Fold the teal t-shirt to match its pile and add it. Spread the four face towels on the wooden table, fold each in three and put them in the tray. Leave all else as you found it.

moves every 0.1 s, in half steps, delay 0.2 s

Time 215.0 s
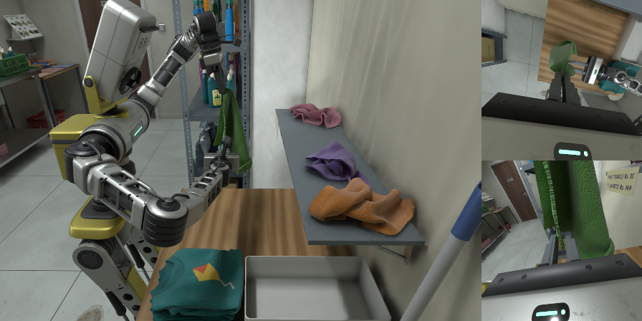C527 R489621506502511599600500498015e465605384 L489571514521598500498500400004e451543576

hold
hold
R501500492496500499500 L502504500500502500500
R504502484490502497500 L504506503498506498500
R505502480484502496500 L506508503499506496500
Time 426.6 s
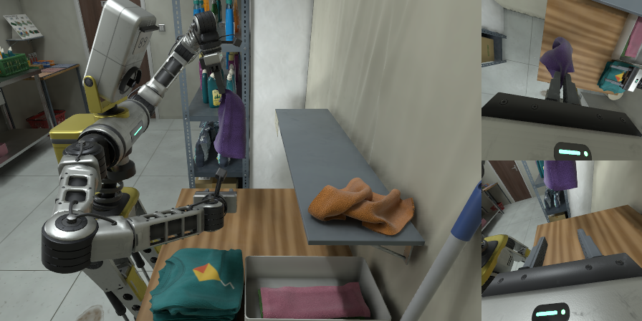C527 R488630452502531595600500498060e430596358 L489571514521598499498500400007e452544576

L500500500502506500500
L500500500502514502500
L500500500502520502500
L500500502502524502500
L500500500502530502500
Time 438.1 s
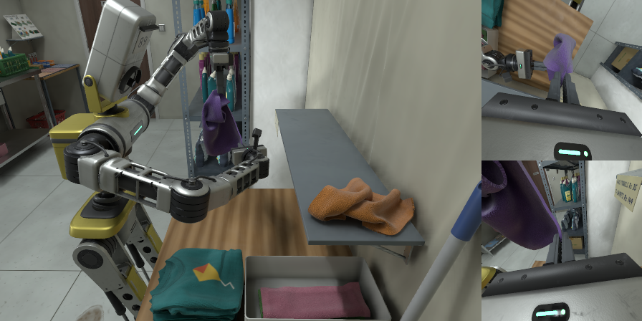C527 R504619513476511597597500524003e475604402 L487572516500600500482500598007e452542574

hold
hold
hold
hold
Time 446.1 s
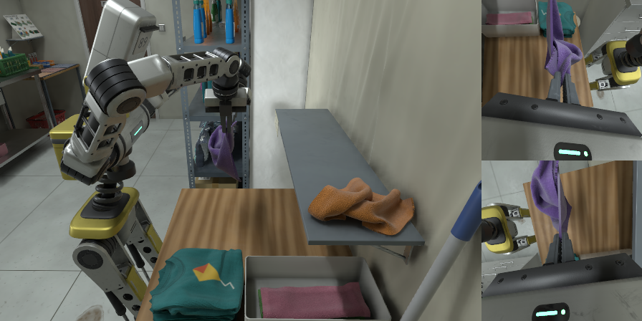C527 R494588470498595531600501503003e447538398 L494599513482572433405504530007e450566596

R499478496480502499500 L500518482487486504500
R499480496482502500500 L501516480487486504500
R500482498482502500500e503494527 L500516482489488505500
R500482498484502500500e507498523 L498516482489490505500
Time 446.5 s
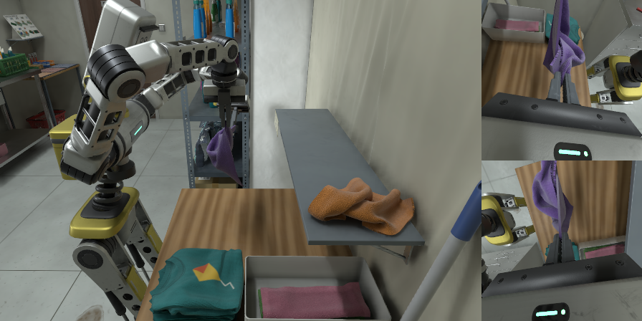C527 R493584469499598518600501501003e445533406 L494603509486565425402503521007e448570599

R498484500486502500500e505498523 L500516482490490503500
R498486500486502498500e501496522 L500514482492490503500
R498486502486502498500 L500512484492490503500
R500486502488502498500 L498510486492492503500
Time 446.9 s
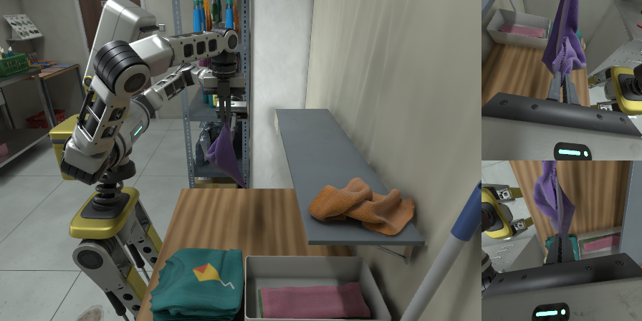C527 R493580468500600506600501499003e446532411 L494606505491558419401502512007e448573600

R500490502490500501500 L500510488494494503518
R500494500 L501506494498496502500
L500502498
hold
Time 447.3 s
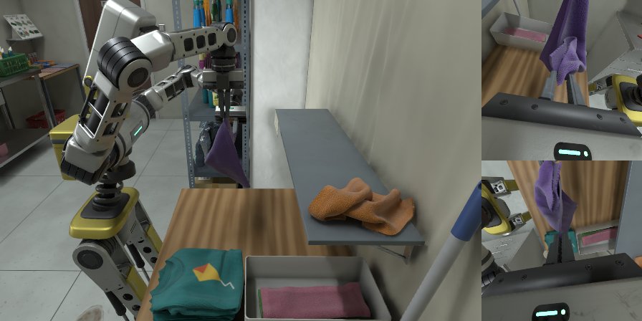C527 R493577469500600496600500498003e446531416 L494609502495553415400499506025e448576601

L500500500500500500516
hold
L500500502
L501500510498500500500
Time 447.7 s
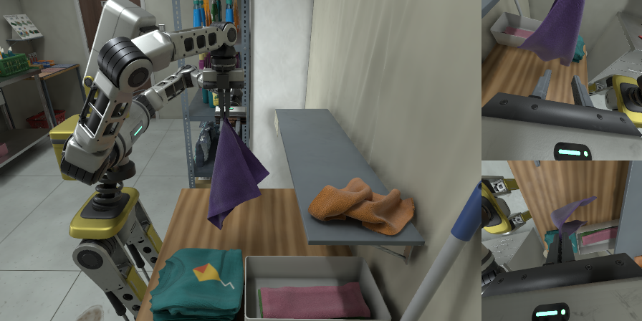C527 R493577469500600496600500498003e446531417 L494609502495553415400499506041e448576601

L499500522494500499500
L500502532492498501500e476512517
L501506538490498501500
L501508540488498500500
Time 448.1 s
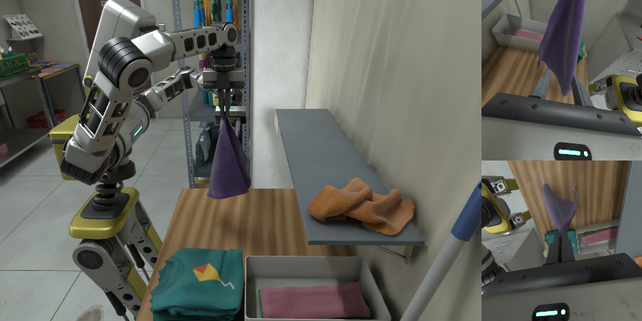C527 R493577469500600496600500498003e446531417 L494609505495551414400500505041e446577602

L501514538486498500500
L502518534486498500500
L500526530488500500500
L500534528488500500500
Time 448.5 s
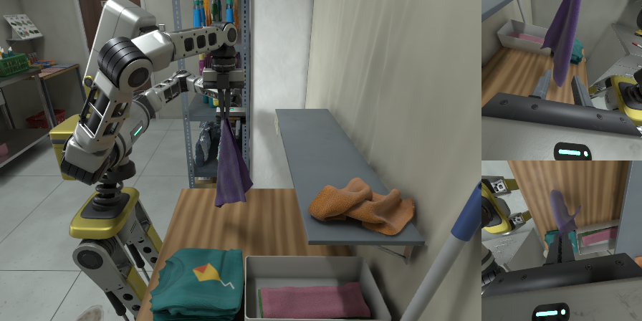C527 R493577469500600496600500498003e446531417 L494611513497542409400500503041e440582607

L501542526488498500500
L499544520488498500500
L500544514490498501500
L501538508492500501500
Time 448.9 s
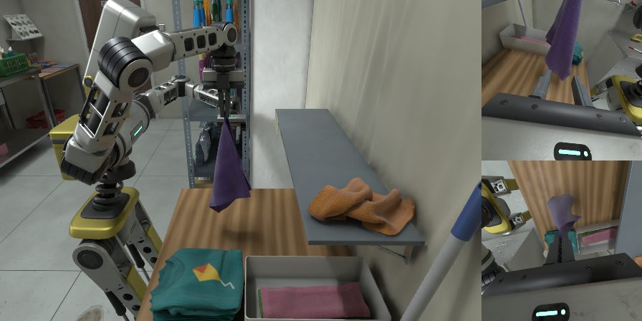C527 R493577469500600496600500498003e446531417 L494618519497534406400500503041e436588609

L501530506494500499500
L500516502496500499500
hold
hold
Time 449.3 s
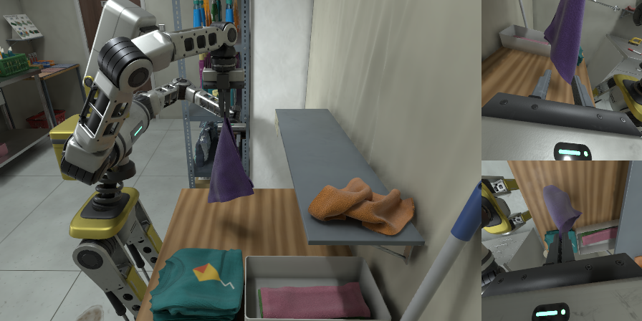C527 R493577469500600496600500498003e446531417 L494627521498528404400500502041e436592609

hold
hold
hold
hold
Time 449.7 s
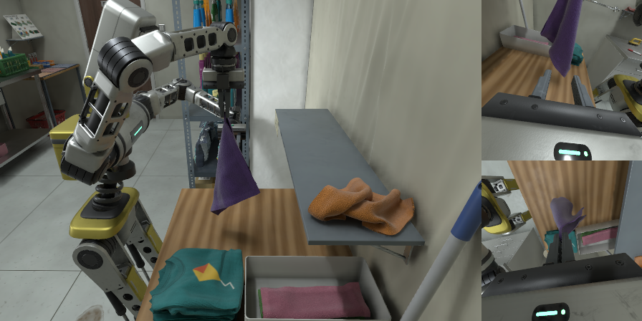C527 R493577469500600496600500498003e446531417 L494627521498527404400500502041e436592609

hold
hold
hold
hold
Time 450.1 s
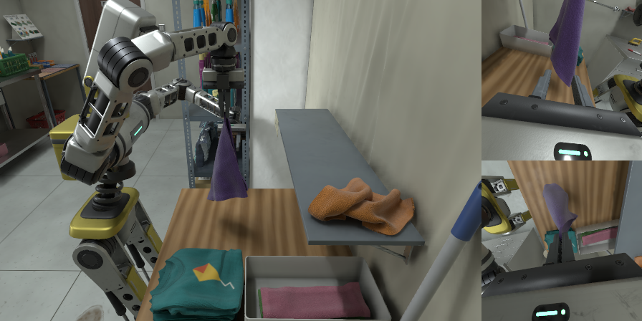C527 R493577469500600496600500498003e446531417 L494627521498527404400500502041e436592609

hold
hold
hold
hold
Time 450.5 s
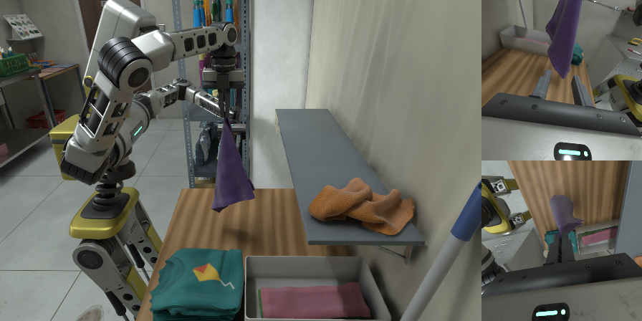C527 R493577469500600496600500498003e446531417 L494627521498527404400500502041e436592609

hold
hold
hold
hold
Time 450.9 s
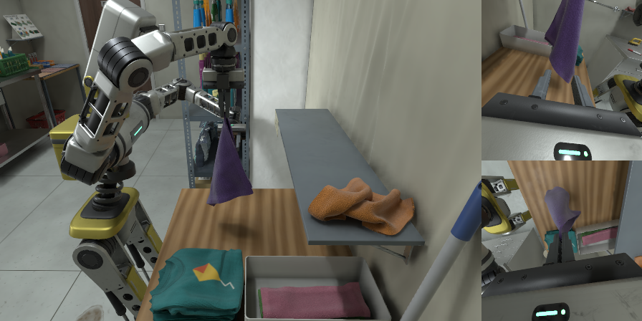C527 R493577469500600496600500498003e446531417 L494627521498527404400500502041e436592609

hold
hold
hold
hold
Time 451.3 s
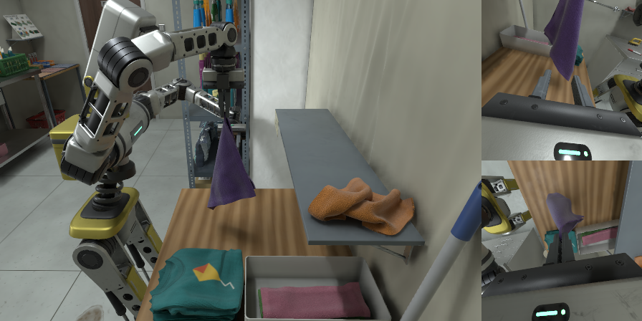C527 R493577469500600496600500498003e446531417 L494627521498527404400500502041e436592609

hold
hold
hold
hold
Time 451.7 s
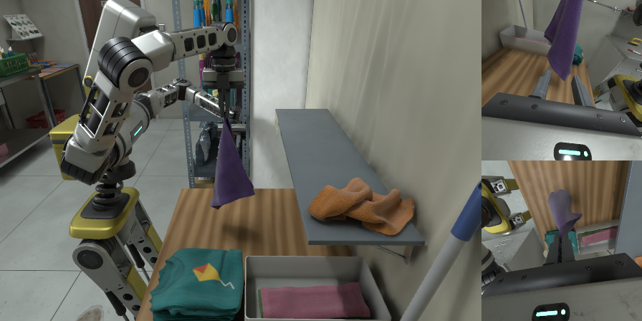C527 R493577469500600496600500498003e446531417 L494627521498527404400500502041e436592609

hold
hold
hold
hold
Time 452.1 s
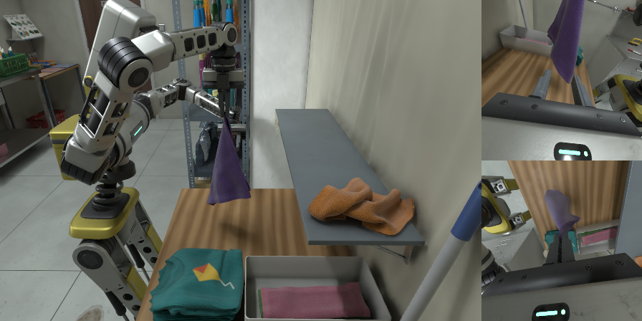C527 R493577469500600496600500498003e446531417 L494627521498527404400500502041e436592609

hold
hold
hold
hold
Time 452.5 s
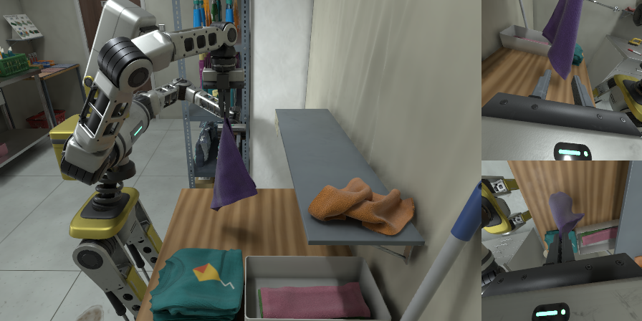C527 R493577469500600496600500498003e446531417 L494627521498527404400500502041e436592609

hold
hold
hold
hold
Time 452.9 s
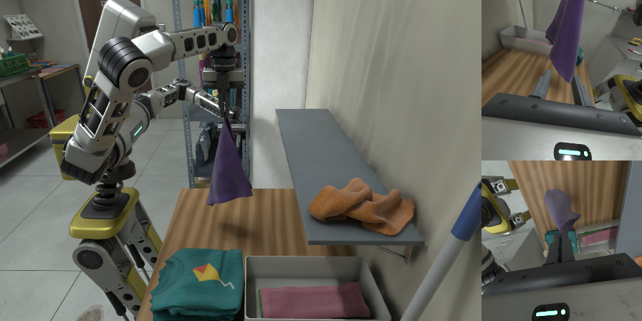C527 R493577469500600496600500498003e446531417 L494627521498527404400500502041e436592609

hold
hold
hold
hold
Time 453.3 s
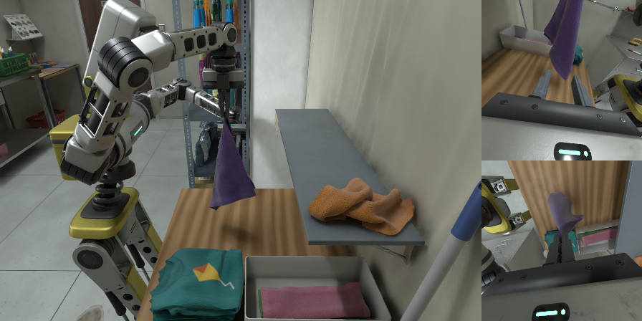C527 R493577469500600496600500498003e446531417 L494627521498527404400500502041e436592609

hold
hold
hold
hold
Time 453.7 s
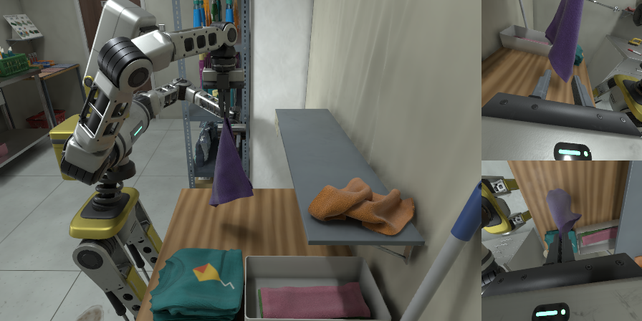C527 R493577469500600496600500498003e446531417 L494627521498527404400500502041e436592609

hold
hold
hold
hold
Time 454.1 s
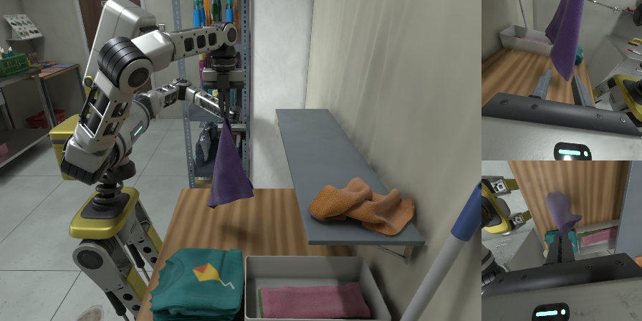C527 R493577469500600496600500498003e446531417 L494627521498527404400500502041e436592609

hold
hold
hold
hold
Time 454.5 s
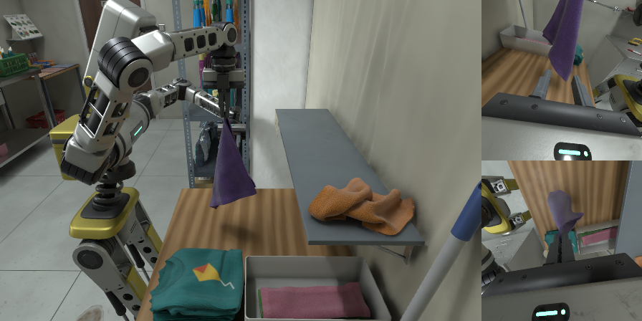C527 R493577469500600496600500498003e446531417 L494627521498527404400500502041e436592609

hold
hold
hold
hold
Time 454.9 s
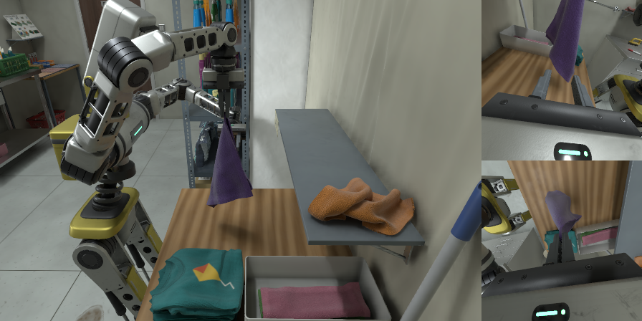C527 R493577469500600496600500498003e446531417 L494627521498527404400500502041e436592609

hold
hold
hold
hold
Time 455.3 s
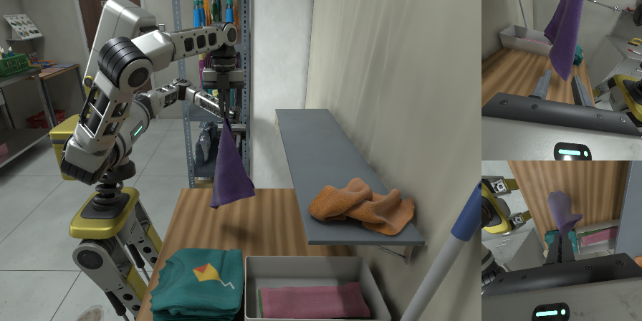C527 R493577469500600496600500498003e446531417 L494627521498527404400500502041e436592609

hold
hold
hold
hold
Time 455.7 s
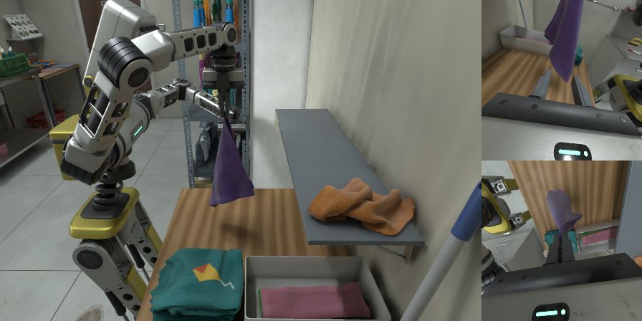C527 R493577469500600496600500498003e446531417 L494627521498527404400500502041e436592609

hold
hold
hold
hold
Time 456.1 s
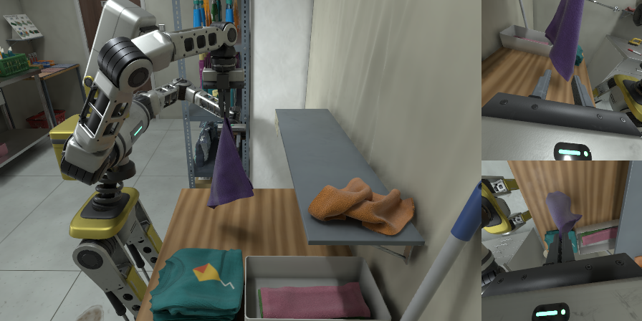C527 R493577469500600496600500498003e446531417 L494627521498527404400500502041e436592609

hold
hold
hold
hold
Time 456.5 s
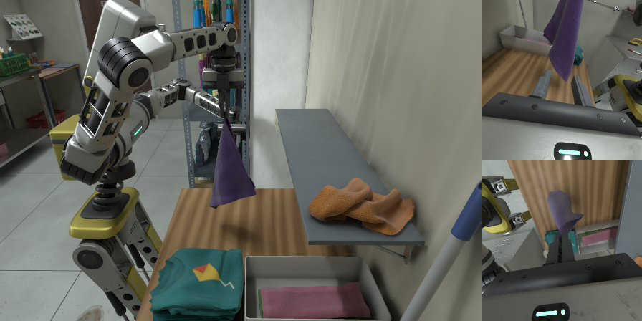C527 R493577469500600496600500498003e446531417 L494627521498527404400500502041e436592609

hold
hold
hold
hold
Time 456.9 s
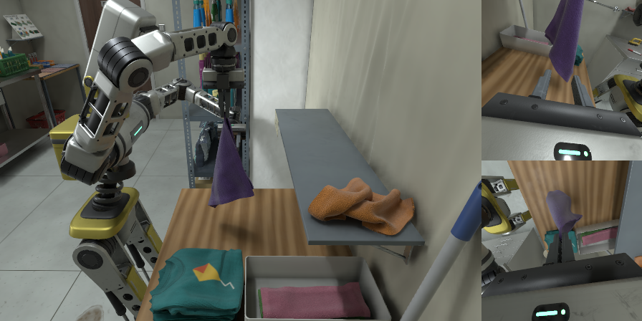C527 R493577469500600496600500498003e446531417 L494627521498527404400500502041e436592609

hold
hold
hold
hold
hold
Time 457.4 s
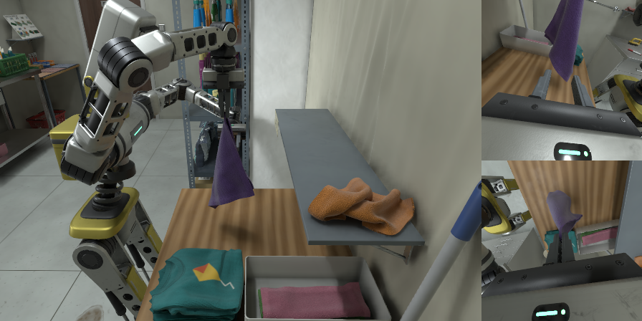C527 R493577469500600496600500498003e446531417 L494627521498527404400500502041e436592609

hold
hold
R500500500500496500500 L500496500
R500500500500490500500 L500492500
R500500500500484500500 L502486498
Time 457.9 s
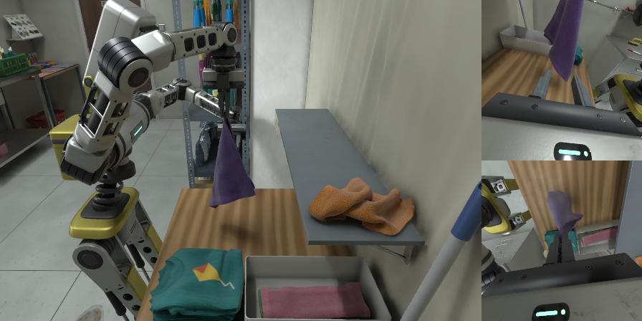C527 R493577469500600496600500498003e446531417 L494627521498527404400500502041e436592609

R500498500500480500500 L503482496500502500500
R500498500500476500500 L503480496
R502500500502474500500 L503478496498502500497
R500500502502472500500 L501478496
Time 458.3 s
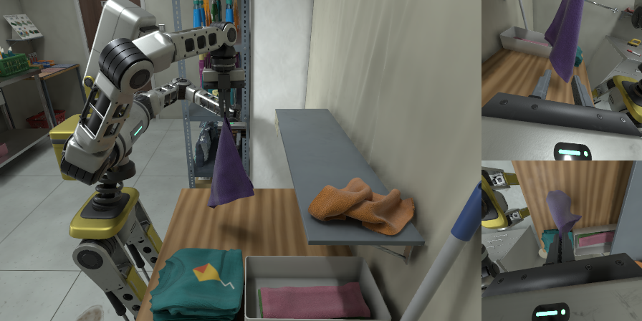C527 R493577469500600496600500509003e447532416 L494624521497527404400500503041e436591609

R500498502500472500500 L503478494
R500498500500472500500e502500498 L501478494e504488499
R500500500500472500500 L501478494500502500500
R500500500500474500500 L501480494498502500500
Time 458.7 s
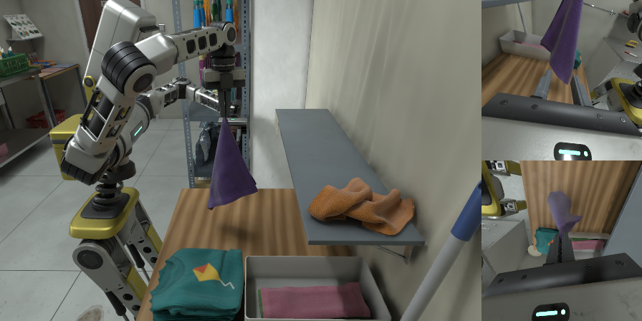C527 R493577469501600497596500529003e448533414 L495619520496527404400500504038e436590609

R500500500500474502500 L503480492
R500498500500472502500 L503480492
R500498500500472500500 L501480492500502500500
R500500502502472500500 L499480492
